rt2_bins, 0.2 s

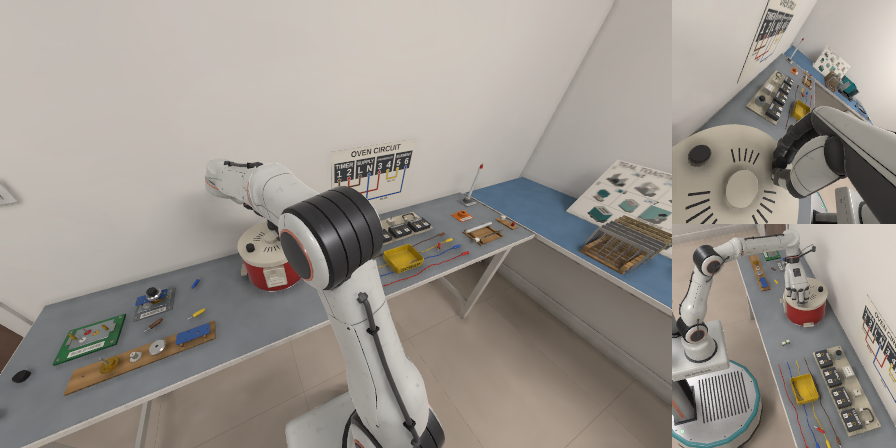R 610 48 175, -1 0 -100, -5 -100 0, 17, tips 21 47 176, 34 84 178, 8 85 177, -14 57 89, -30 56 81. Camera 22 124 682, 73 -30 -61, -38 -92 0

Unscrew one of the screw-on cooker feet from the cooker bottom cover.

0 128 128 126 128 128 130 253 129 131 126 128 126 127 128 127 128 128 128 126 128 128 127
